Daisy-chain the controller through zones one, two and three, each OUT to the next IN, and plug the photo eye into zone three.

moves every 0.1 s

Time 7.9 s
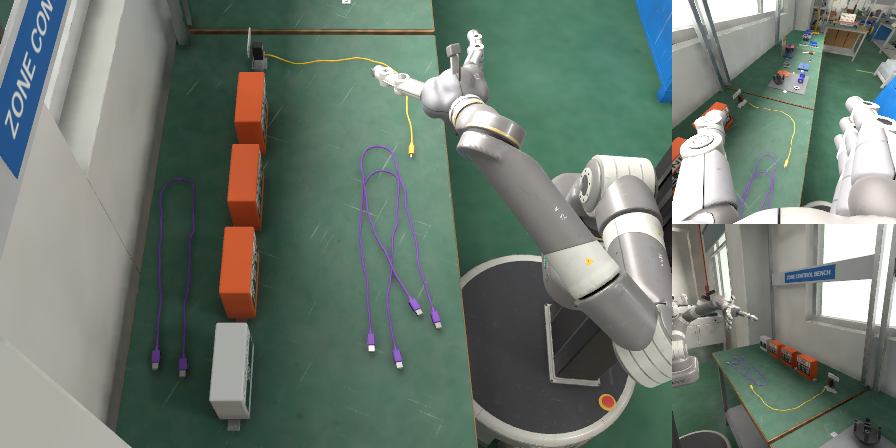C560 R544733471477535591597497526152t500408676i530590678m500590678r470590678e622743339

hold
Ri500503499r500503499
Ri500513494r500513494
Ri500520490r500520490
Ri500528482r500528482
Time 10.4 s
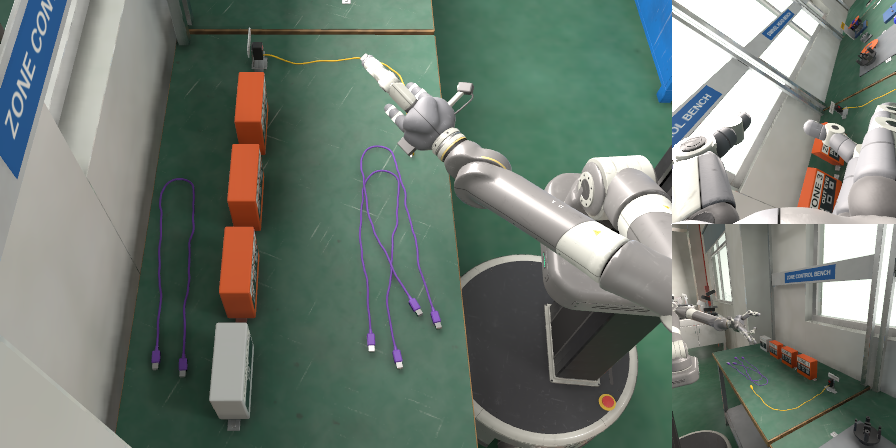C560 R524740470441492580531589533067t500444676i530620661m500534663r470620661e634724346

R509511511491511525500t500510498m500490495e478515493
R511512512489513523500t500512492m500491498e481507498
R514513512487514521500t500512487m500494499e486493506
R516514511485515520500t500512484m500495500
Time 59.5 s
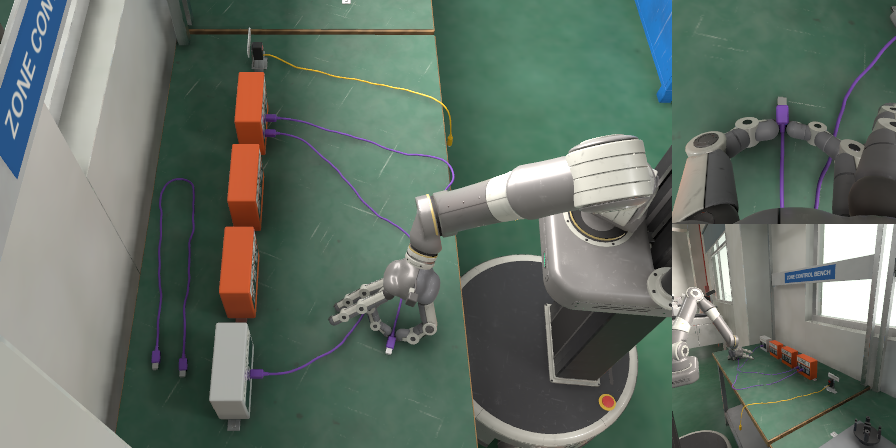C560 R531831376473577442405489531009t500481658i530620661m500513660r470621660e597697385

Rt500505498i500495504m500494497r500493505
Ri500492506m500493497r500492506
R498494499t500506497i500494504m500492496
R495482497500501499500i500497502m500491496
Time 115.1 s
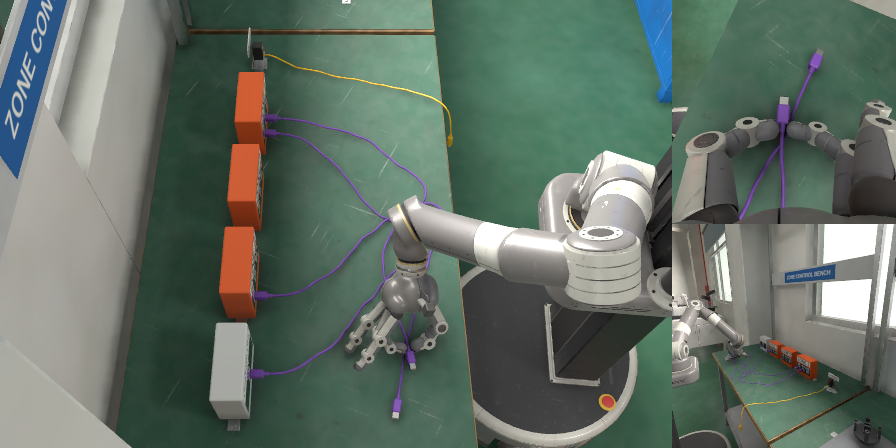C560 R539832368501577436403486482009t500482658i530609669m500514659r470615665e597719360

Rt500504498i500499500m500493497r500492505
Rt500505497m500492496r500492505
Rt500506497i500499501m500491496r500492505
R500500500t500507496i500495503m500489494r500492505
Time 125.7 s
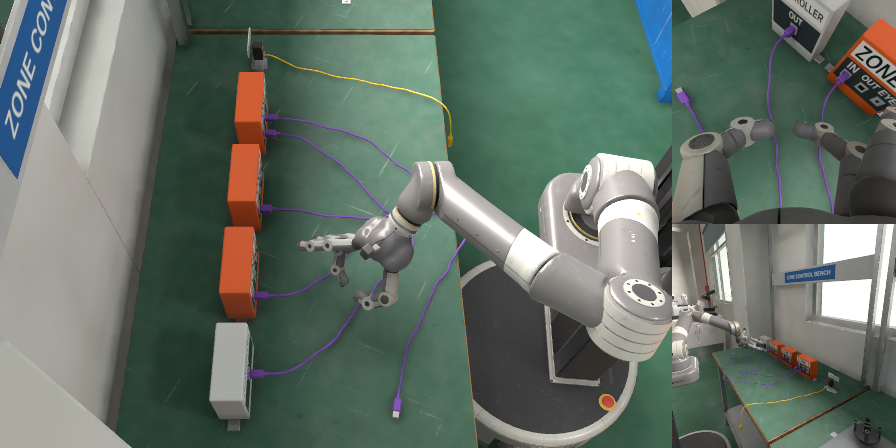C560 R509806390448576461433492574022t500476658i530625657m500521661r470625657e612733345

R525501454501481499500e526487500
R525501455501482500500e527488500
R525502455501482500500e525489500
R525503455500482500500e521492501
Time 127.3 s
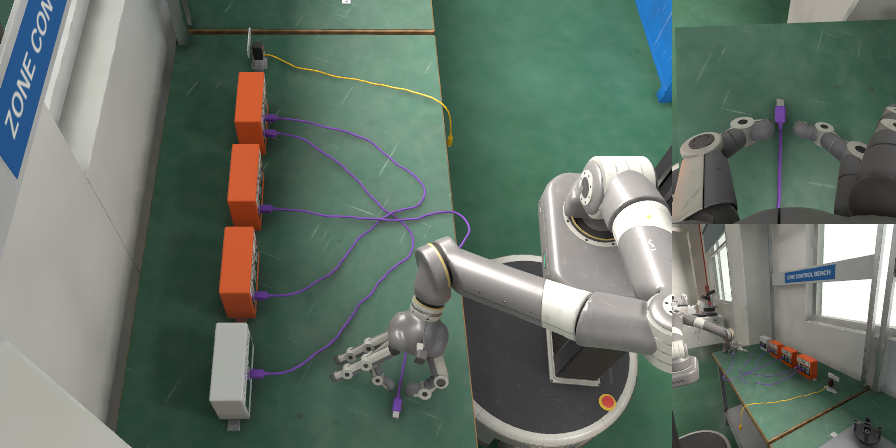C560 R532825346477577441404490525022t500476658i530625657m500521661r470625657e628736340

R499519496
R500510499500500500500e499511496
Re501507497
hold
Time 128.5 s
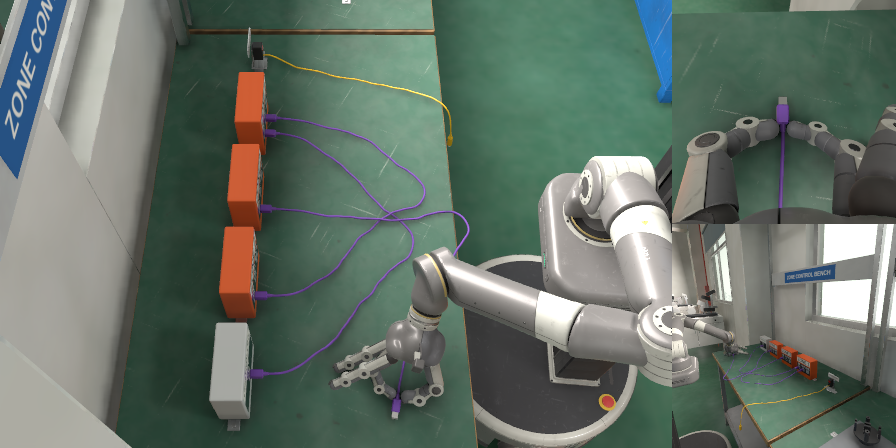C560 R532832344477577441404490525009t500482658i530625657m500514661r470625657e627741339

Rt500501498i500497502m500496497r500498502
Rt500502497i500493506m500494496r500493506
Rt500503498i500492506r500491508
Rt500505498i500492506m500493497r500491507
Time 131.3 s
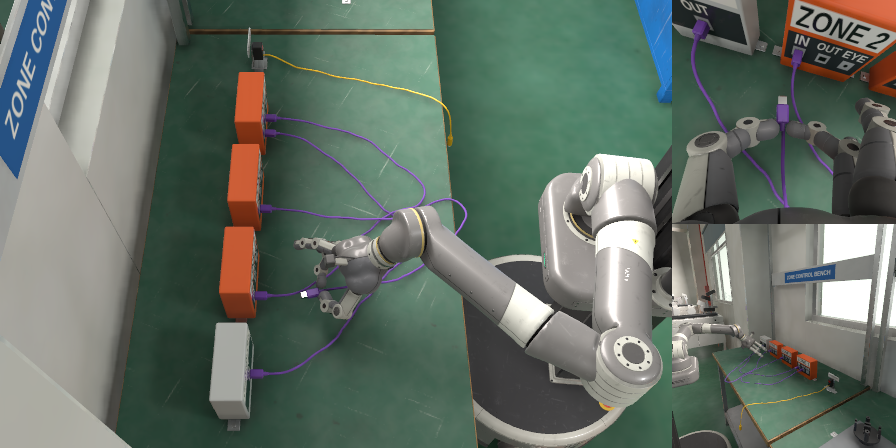C560 R493817397437578497484491598008t500482659i530600674m500513661r470600673e613763336

R478501525501516501500
R472503519501513501500t500518488i500497502m500474482r500497501
R468507513500509500500
R470509506i500497501m500473481r500497501
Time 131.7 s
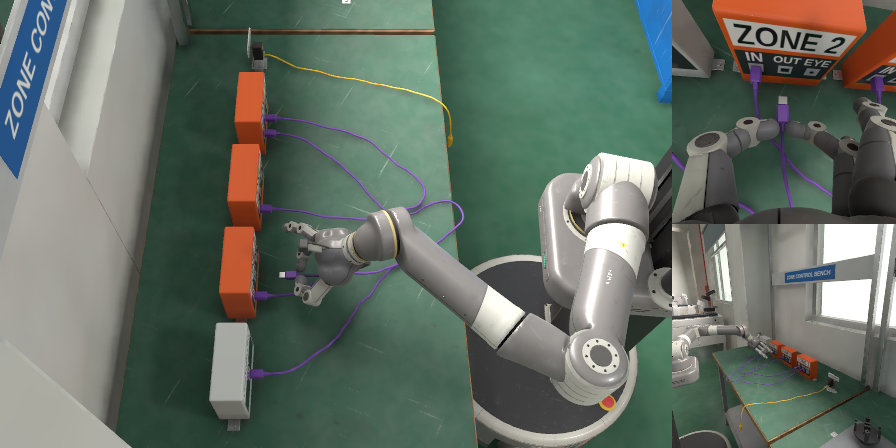C560 R481818405438578510504491599008t500482659i530597675m500513661r470597675e603768339

R475507502
R486504500e490508504
hold
Ri500499501r500499501
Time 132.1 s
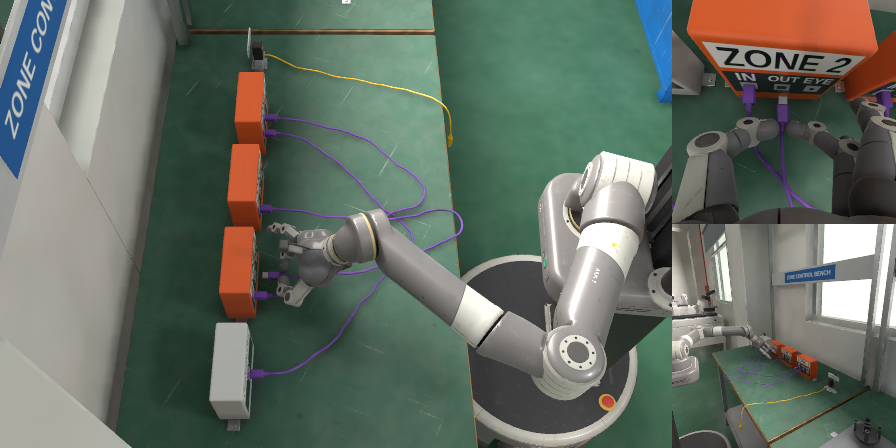C560 R474821406438578510505491599008t500482659i530595675m500513661r470596675e597771341

hold
hold
R498500500499500501500
R496500500497499501500
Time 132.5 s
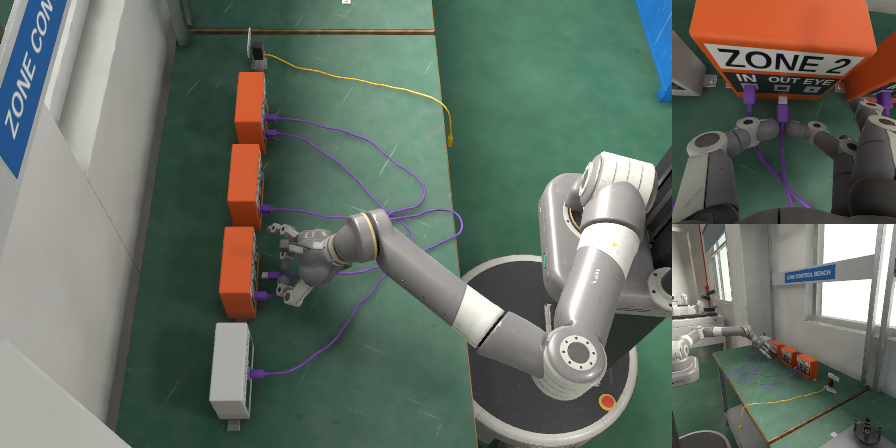C560 R474820406437577509505492600008t500482659i530595676m500513661r470595676e597771341

R495500500496498501500
R495500501496499501500
R495500500
R494500500499499500500
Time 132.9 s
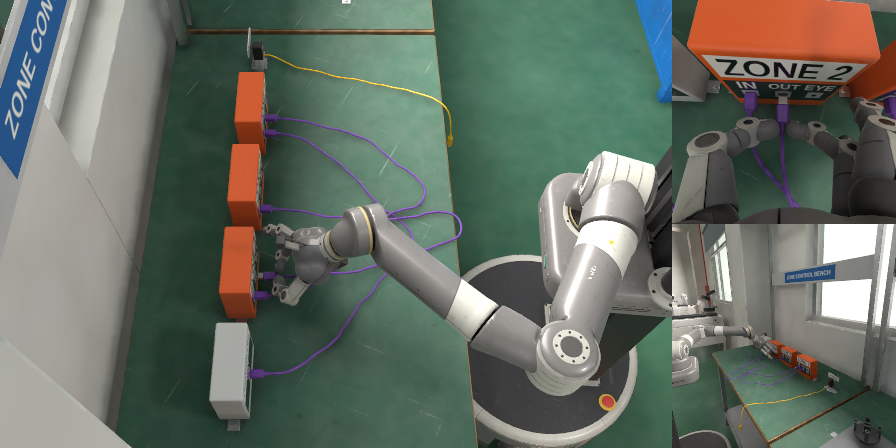C560 R471821406436577505503496600008t500482659i530594676m500513661r470595676e594769343

R494500501
R496500501
R498500500
hold
hold
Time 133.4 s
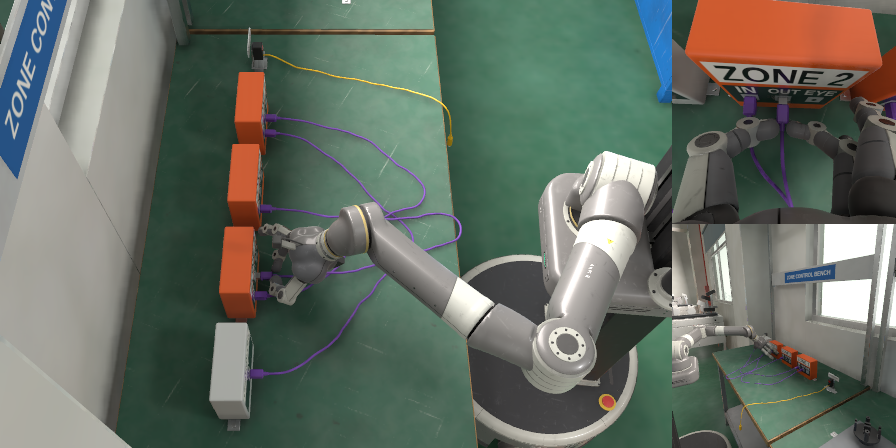C560 R470821406436577504502496600008t500482659i530594676m500513661r470595676e593769344

hold
R495501500t500521485m500469477
R491502501t500522484m500468476
R489502501t500523483m500467475
R489502501t500523484m500466474
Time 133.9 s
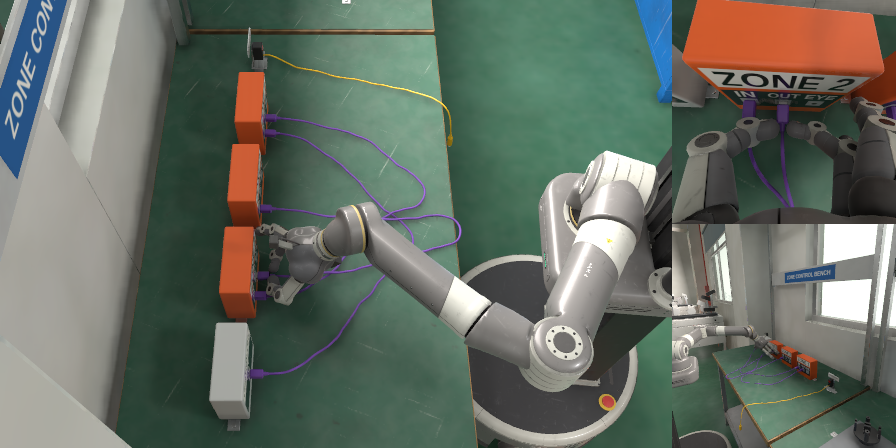C560 R468821406436577504502496600008t500482659i530594676m500513661r470595676e591769344

R486503502
R488504502
R487504502
hold
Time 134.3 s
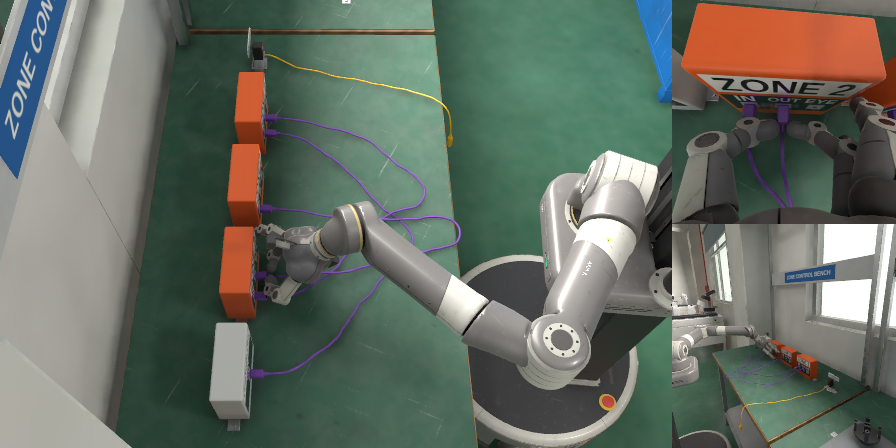C560 R467821406437577503502497600008t500482658i530594676m500513660r470595676e590769345

hold
R492503501t500522486m500467476
R496502501t500521487m500468478e501506499
R499501500t500520487m500469478
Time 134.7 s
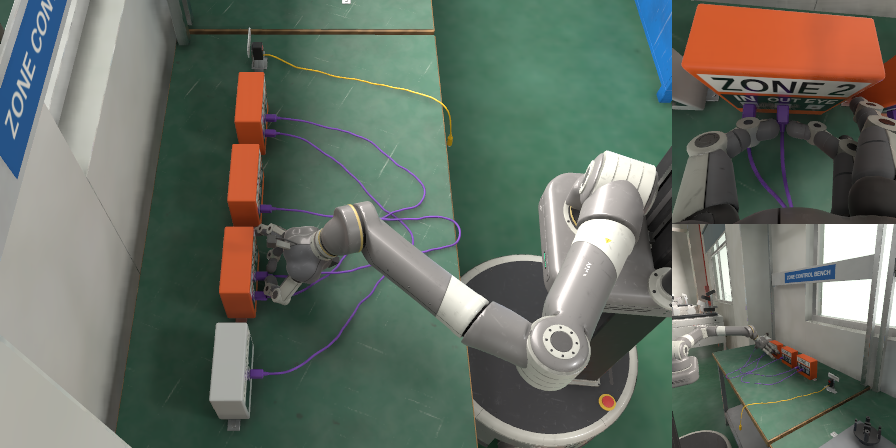C560 R467821406436577504502497600008t500482659i530594676m500513661r470595676e590769345

R502500500m500470479
R503500501500500500500t500520487
hold
hold
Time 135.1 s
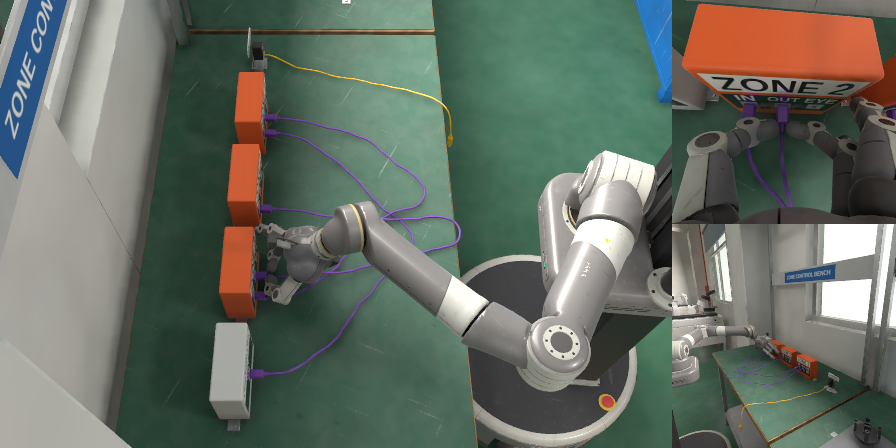C560 R467821406436577503502497600008t500482659i530594676m500513661r470595676e591769344

Rt500515491m500477485
Rt500505497m500492496
Rt500499500m500501500
Rt500498500m500502500
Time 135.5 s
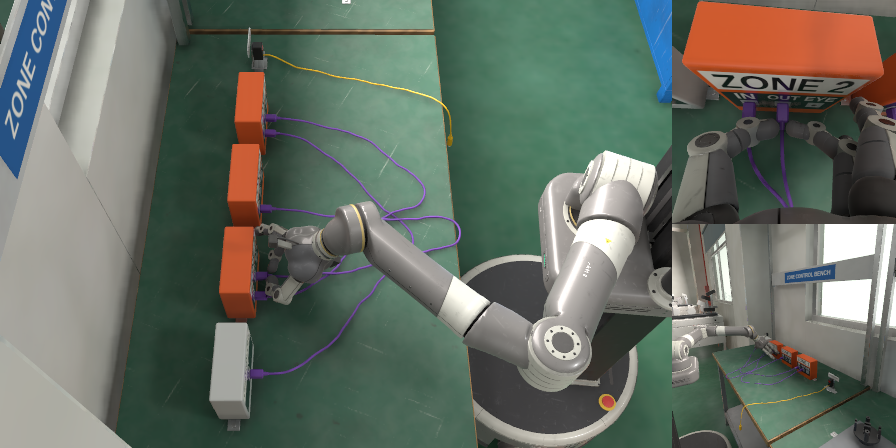C560 R468821406436577504502497600008t500482659i530594676m500513661r470595676e591769344

Rt500496500m500504500
Rt500495500m500505500
Rt500491499i500515492m500508499r500515492
Ri500520489r500517491
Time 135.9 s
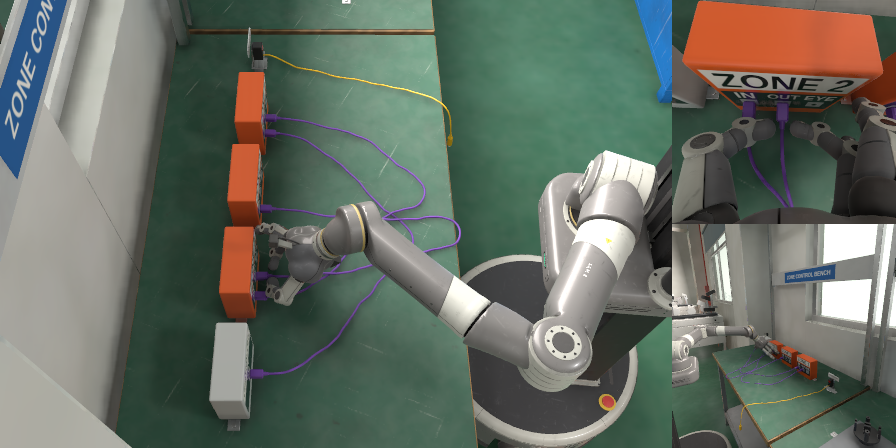C560 R468821406436577504502497600020t500476658i530601673m500519661r470602673e591769344

Rt500494499i500523485m500504499r500520487
Rt500500499i500516489r500515489
R500500500t500503500i500511491r500513490
Ri500506495r500509493
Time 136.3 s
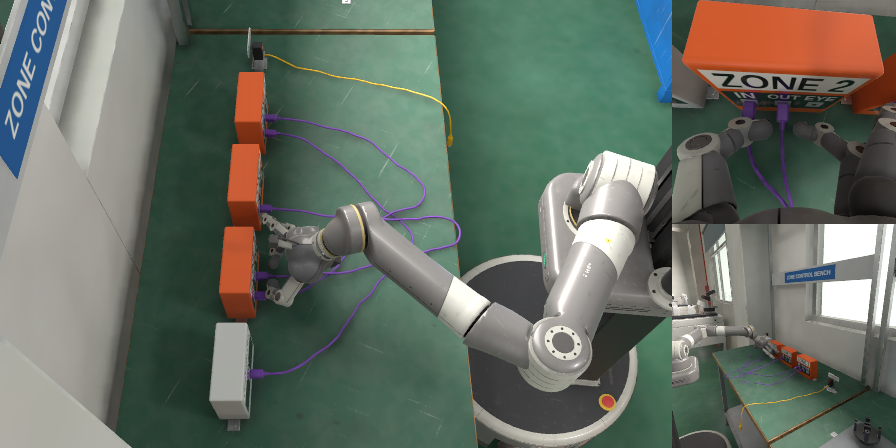C560 R468821406436577504502497600024t500474658i530622660m500522660r470621660e591769344

Ri500502498
Rt500502500i500505496
Rt500502500r500501499
R502499500i500504497
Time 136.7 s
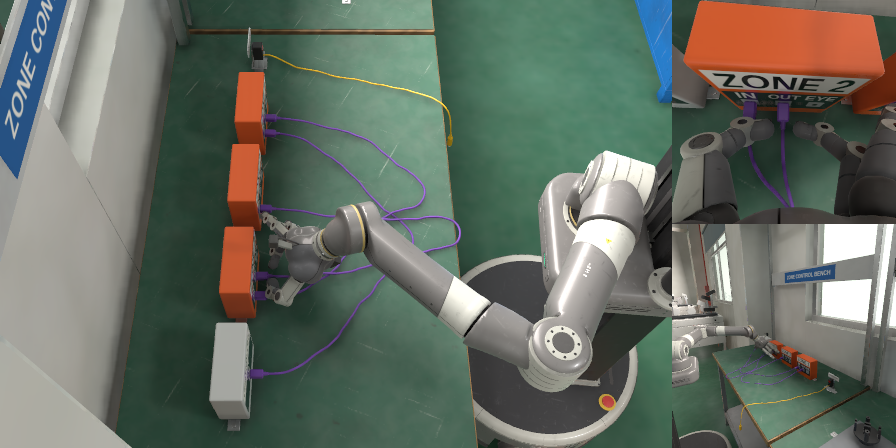C560 R468821406436577504502497600023t500476658i530624658m500522660r470624658e591769344

R510492500t500502500
R521484500t500501500
R530477500
R533473500500499500500t500499500e523481492
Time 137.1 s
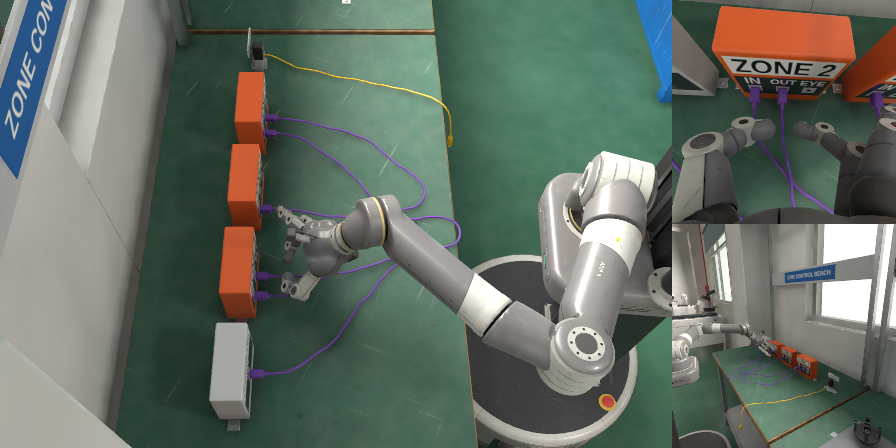C560 R478813406436577503502497600022t500477658i530624658m500522660r470624657e598764341

R533473502500495499500
R529476505501491498500
R515484509501487498500
R501494511500483498500
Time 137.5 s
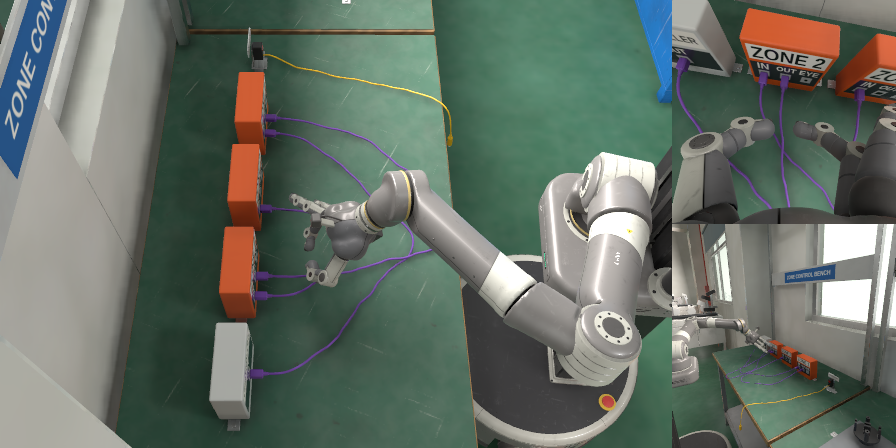C560 R488804408437578494486496599022t500476658i530624658m500522660r470624657e603751342

R493499513500481497500
R493500513501481497500
R496500514501481498500
R498501516500481498500e472472532
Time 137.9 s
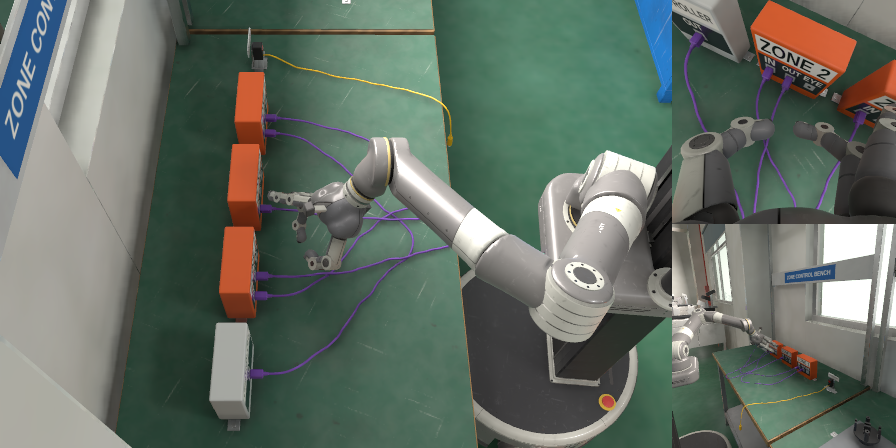C560 R486805414444580477457496590022t500476658i530624658m500522660r470624657e590735354

R500500518501481498500
R502500520501481498500
R506500522501481498500
R509501525501481499500
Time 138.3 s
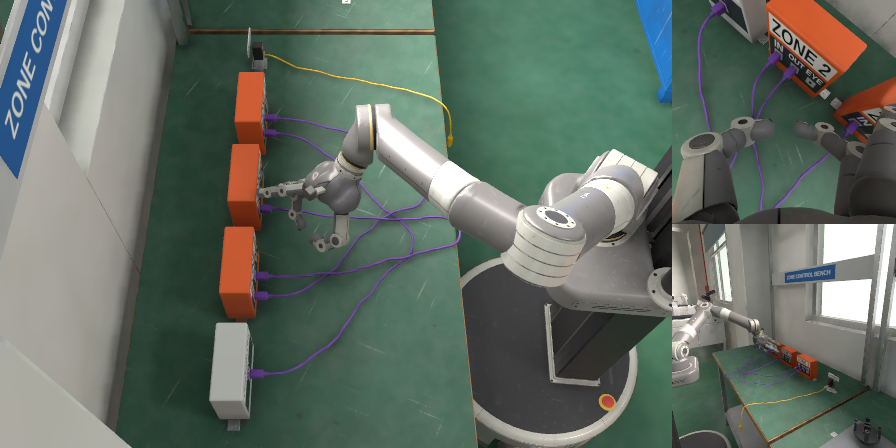C560 R487805421454581465435496576022t500476658i530624658m500522660r470624657e579724371

R512501527501482499500
R514501529502482498500e483483541
R516500531502481498500e485485542
R518501533502481499500e487486543
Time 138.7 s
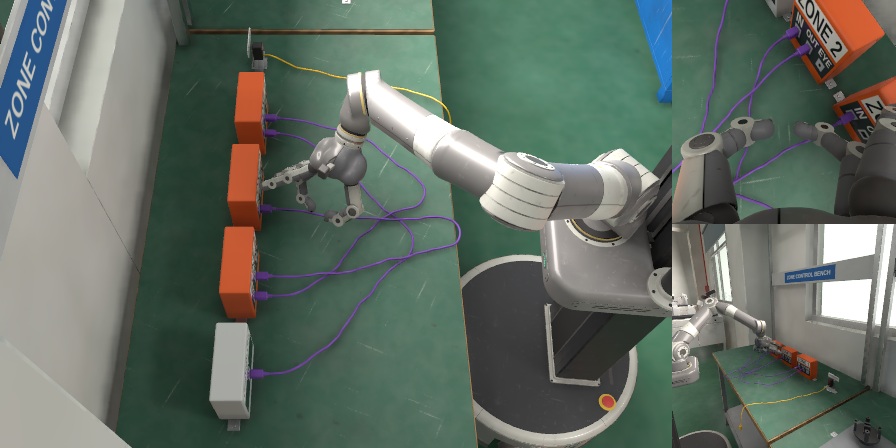C560 R494805436468583455414495551022t500476658i530624658m500522660r470624657e572715389

R521501536502481499500e489488543
R523501538502482499500e491490543
R525501540502482499500e493491543
R527500541502481499500e494493542
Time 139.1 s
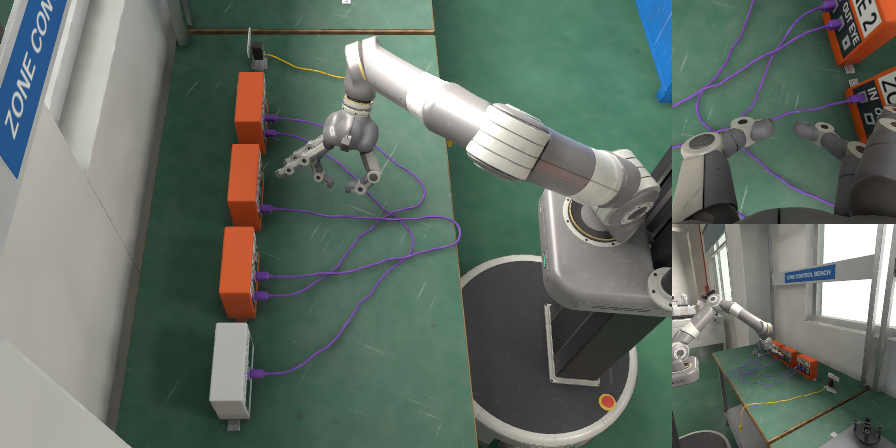C560 R505806453483585450403495524022t500476658i530624658m500522660r470624657e568710409

R529500543502481499500e496495541
R531501544502482499500e497497540
R532501544502482499500e499498538
R532501544502482500500e500499536
